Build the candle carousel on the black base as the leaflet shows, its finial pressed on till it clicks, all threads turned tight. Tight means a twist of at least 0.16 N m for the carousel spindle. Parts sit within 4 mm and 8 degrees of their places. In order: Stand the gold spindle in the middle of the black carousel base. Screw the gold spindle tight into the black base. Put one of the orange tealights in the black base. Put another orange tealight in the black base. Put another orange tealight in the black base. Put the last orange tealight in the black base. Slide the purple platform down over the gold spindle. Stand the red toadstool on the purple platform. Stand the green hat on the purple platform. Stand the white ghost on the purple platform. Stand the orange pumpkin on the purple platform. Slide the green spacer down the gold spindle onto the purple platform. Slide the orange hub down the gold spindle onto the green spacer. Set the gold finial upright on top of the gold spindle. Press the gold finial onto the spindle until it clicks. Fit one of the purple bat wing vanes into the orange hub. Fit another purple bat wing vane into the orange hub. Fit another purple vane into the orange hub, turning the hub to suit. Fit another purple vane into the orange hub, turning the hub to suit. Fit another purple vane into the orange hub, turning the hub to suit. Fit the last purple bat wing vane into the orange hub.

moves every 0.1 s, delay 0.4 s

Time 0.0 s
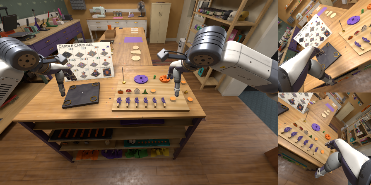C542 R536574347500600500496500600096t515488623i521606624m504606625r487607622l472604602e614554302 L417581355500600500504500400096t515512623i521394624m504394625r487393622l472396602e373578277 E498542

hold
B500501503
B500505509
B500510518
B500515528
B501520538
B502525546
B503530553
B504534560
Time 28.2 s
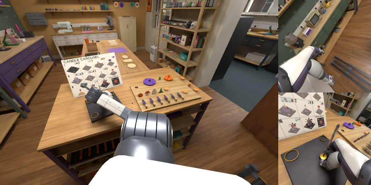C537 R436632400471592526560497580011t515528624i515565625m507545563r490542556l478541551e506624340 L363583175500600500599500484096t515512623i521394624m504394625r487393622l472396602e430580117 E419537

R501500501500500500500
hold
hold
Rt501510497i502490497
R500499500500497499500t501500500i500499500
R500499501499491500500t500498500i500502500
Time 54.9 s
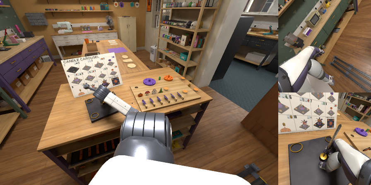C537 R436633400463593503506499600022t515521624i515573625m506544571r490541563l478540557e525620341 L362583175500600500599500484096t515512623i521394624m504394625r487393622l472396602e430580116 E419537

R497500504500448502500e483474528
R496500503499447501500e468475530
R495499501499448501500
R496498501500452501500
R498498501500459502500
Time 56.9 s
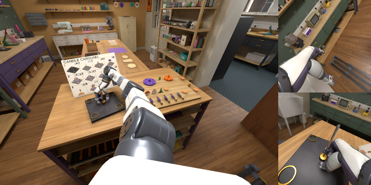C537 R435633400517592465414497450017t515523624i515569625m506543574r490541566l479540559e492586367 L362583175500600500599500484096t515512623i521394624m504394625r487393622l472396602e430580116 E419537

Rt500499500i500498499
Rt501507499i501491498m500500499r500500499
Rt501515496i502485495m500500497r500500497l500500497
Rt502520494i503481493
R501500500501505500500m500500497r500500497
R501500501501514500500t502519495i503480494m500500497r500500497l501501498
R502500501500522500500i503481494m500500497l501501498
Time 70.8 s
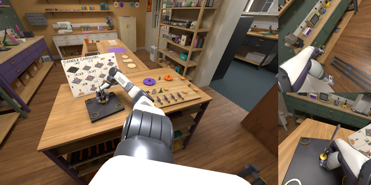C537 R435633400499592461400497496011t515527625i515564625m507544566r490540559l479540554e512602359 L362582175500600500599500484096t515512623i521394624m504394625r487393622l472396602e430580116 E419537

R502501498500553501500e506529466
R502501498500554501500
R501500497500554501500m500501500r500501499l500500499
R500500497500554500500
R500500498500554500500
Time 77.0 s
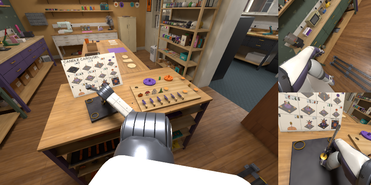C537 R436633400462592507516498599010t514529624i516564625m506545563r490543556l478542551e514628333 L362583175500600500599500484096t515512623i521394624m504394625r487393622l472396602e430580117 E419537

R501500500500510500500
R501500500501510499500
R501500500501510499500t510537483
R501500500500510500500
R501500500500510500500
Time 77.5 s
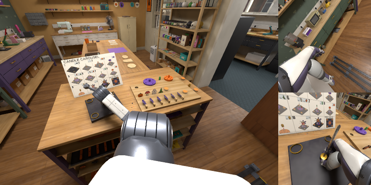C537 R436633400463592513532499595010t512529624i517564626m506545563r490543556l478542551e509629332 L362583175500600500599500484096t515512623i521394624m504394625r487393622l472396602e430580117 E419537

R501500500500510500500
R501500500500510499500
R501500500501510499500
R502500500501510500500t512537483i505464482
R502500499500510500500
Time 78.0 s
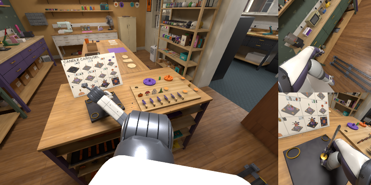C537 R436633400466592519547499588010t512529624i517564626m506545563r490543556l478542551e503630331 L362583175500600500599500484096t515512623i521394624m504394625r487393622l472396602e430580116 E419537

R502500499500510500500
R500501500500510500500e490498502
R500501500500510499500
R500500500500508499500t514537483
hold
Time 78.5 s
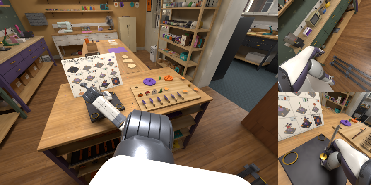C537 R436633400470592525561499579010t512529624i517564626m506545563r490543556l478542551e498630330 L362583175500600500599500484096t515512623i521394624m504394625r487393622l472396602e430580117 E419537

R501501500500502500500
hold
Rt516538482i506465482
R500501501500500500500t512529489i503472488
R501501501500495500500t504510497i501490497
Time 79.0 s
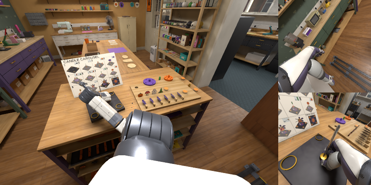C537 R436633400473592528568498573010t511529624i517564626m506545563r490543556l478542551e495630330 L362583175500600500599500484096t515512623i521394624m504394625r487393622l472396602e430580117 E419537

R501500501500490500500t499499500i499501500
R500500502500488500500t498497500i498503500
R500500502500490500500t498496500i499505500
R500500501501494500500t501485499i500516499m500499505r500498504l501498504
Rt503485499i499512499m500498507r500499503l500499503
Rt503491500i499507500m500498507r500498507l501498506
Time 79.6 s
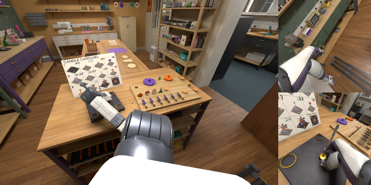C537 R436633400470592525561498579013t512527624i517566626m506545563r490543556l478542551e498630331 L362582175500600500599500484096t515512623i521394624m504394625r487393622l472396602e430580117 E419537

Rt502499500m500500506r500499504
Ri499499500m500500504r500500504l500500503
Rm500501503r500500502l500500502
Rt500501501m500500502r500500502l500500502
R501494499
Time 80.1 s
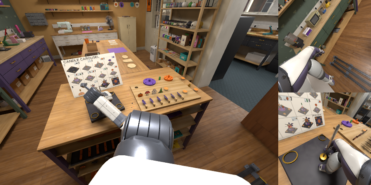C537 R436633400469592523555498583034t514512624i516579625m506543570r490541561l478540556e500630330 L362583175500600500599500484096t515512623i521394624m504394625r487393622l472396602e430580117 E419537

R503484498r500500502
R507476498r500499501
R514475499r500499501e504494510
R527480503499499500500e515495508
R543486510499498499500e528497504
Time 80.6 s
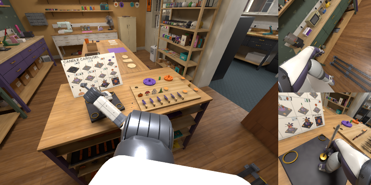C537 R437632400469592523555498583031t515514625i515578625m506543574r490541565l478539559e500630331 L362582175500600500599500484096t515512623i521394624m504394625r487393622l472396602e430580116 E419537

R555490517499497497500e535497501
R562491522499496496500e538495502
R563490525498495495500e538493503
R561490526498494494500e535491504
R561491527498493493500e533489504
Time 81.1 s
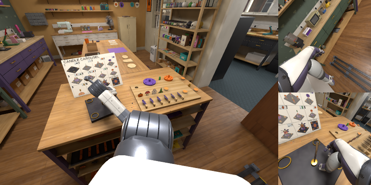C537 R450622402469592522554498584031t515514625i515578625m506543574r490540566l478539559e510628334 L362583175500600500599500484096t515512623i521394624m504394625r487393622l472396602e430580116 E419537

R562492527498492492500e532487504
R562493527498491491500e531486504
R562496527498491491500e530485503
R563499526498491491500
R562500523498491491500
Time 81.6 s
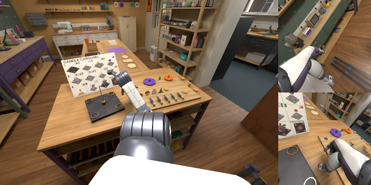C537 R482617414476596516544496590031t515515625i515578625m506543574r490540566l478539559e527623336 L362583175500600500599500484096t515512623i521394624m504394625r487393622l472396602e430580116 E419537

R563502521498491492500
R564505521499492492500
R564508521499493493500
R563511520499494494500e521485499
R559513521499496495500
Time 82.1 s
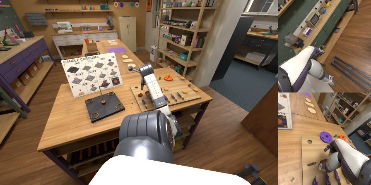C537 R515616427489599508528495596031t515515625i515578625m506543574r490540566l478539559e541616336 L362583175500600500599500484096t515512623i521394624m504394625r487393622l472396602e430580116 E419537

R553515522500497496500
R542517522
R531516519500499499500
R518511513
R508506506
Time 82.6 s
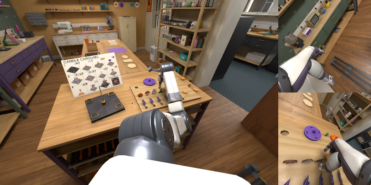C537 R546621438499600505517495599031t515515625i515578625m506543574r490540566l478539559e550608338 L362583175500600500599500484096t515512623i521394624m504394625r487393622l472396602e430580116 E419537

hold
hold
hold
R499508501
R499515501500500499500
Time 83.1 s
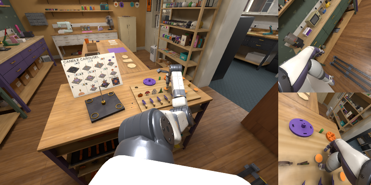C537 R558626444500600504515496599031t515515625i515578625m506543574r490540566l478539559e551605340 L362583175500600500599500484096t515512623i521394624m504394625r487393622l472396602e430580116 E419537

R499518501
R499516501
R499512500
R500509500499500500500
R500505500
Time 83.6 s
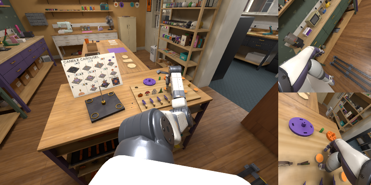C537 R558630445501600505515495599031t515515625i515578625m506543574r490540566l478539559e550606340 L362583175500600500599500484096t515512623i521394624m504394625r487393622l472396602e430580116 E419537

hold
hold
R500500500
hold
Rt501505499i500495500
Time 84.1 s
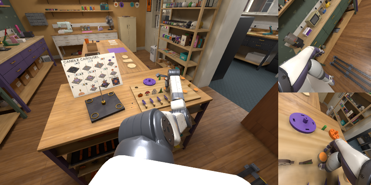C537 R558635445501600504515496599031t515515625i515578625m506543574r490540566l478539559e549607339 L362583175500600500599500484096t515512623i521394624m504394625r487393622l472396602e430580116 E419537

hold
Rt500505500
Rt500504500i500496500
Ri500496500
Rt500504500i500496500
Rt500499500i499500500
Rt500504499i500496499m500500499r500500499
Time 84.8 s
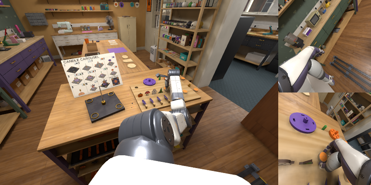C537 R558635445501600504515496599022t515521624i515573625m506543574r490540566l478539559e549607339 L362583175500600500599500484096t515512623i521394624m504394625r487393622l472396602e430580116 E419537

Rt500508498i501492498m500500497r500500497l501500498
Rt501511498i502489498
R500498500m500500497r500500497l501501497
R500494500t501511498m500500497r500500497
R500489500i501490498m500500497r500500497l500500498
R500486500m500500497r500500497l500500498
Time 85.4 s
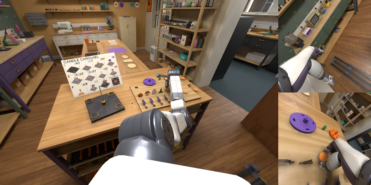C537 R558635445501600504515496599019t515522624i515571625m506543572r490540564l479539558e549607339 L362583175500600500599500484096t515512623i521394624m504394625r487393622l472396602e430580116 E419537

R500487500m500500497r500500497l500500498
hold
Rm500500497r500501498l500501498
hold
hold
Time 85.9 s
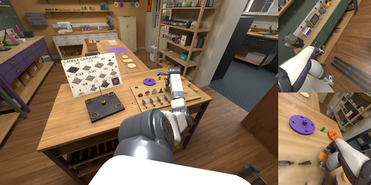C537 R558630445501600504515496599019t515522624i516570625m506544567r490540559l479540554e550606340 L362583175500600500599500484096t515512623i521394624m504394625r487393622l472396602e430580116 E419537

R491488498m500501498r500501499l500501498
R479475496
R464470493
R452474489500501500500r499501499
R442483485
R436491483500501500500
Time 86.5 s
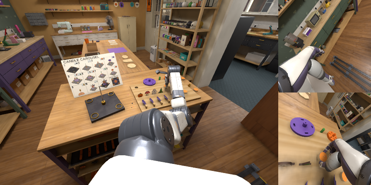C537 R554625444501600504515496599019t515523624i516570625m506544563r490541557l478542551e549605341 L362583175500600500599500484096t515512623i521394624m504394625r487393622l472396602e430580116 E419537

R434497484e487508503
R432500485500501500500e485505506
R431501486e481503510
R431501487499501500500e478501513
R431501487499501500500e477499515
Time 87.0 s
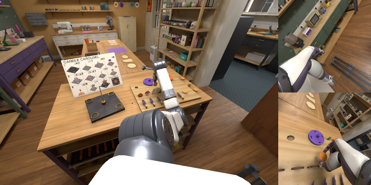C537 R525617437501600505517495598020t515523624i516570625m506545563r490542556l478542551e544609342 L362583175500600500599500484096t515512623i521394624m504394625r487393622l472396602e430580117 E419537

R433502486e475497516
R433502486500501501500e473495516
R432503486500501501500e470493518
R433504487500502500500e468491518
R433505487e464489518
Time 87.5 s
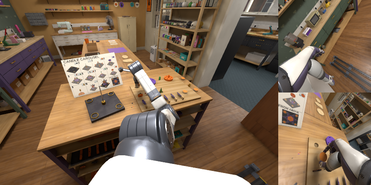C537 R490617430502600505518495598020t515523624i516570625m506545563r490542556l478542551e533609348 L362583175500600500599500484096t515512623i521394624m504394625r487393622l472396602e430580116 E419537

R433504488e460488517
R433505487500501501500e456489514
R433505485
R435506483500501500500
R437509480
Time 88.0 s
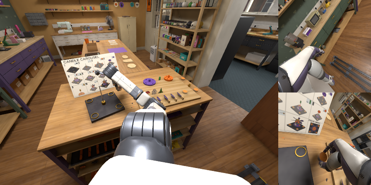C537 R456620423503600505521495598020t515523624i516570625m506545563r490542556l478542551e516604357 L362583175500600500599500484096t515512623i521394624m504394625r487393622l472396602e430580116 E419537

R439512478
R444513477500500501500
R450514478
R465515483
R479516489
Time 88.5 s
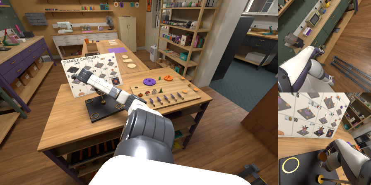C537 R423624415503600505523495597020t515523624i516570625m506545563r490542556l478542551e490603358 L362583175500600500599500484096t515512623i521394624m504394625r487393622l472396602e430580116 E419537

R491510496
R497504499
hold
hold
hold
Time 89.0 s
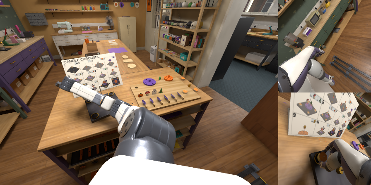C537 R407631407502600505523495597020t515523624i516570625m506545563r490542556l478542551e476605352 L362583175500600500599500484096t515512623i521394624m504394625r487393622l472396602e430580116 E419537

R501502500
R501504500499500499500
R501504500
R500503500t502510498r500501499
R500504500
R500504500
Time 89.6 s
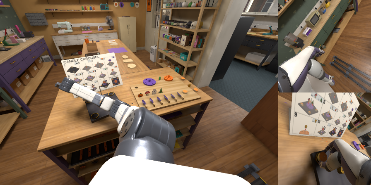C537 R407631407502600505523495597020t515523624i516570625m506545563r490542556l478542551e476605352 L362583175500600500599500484096t515512623i521394624m504394625r487393622l472396602e430580116 E419537

R500504500
R500504500
hold
hold
Rt500508499i500492499
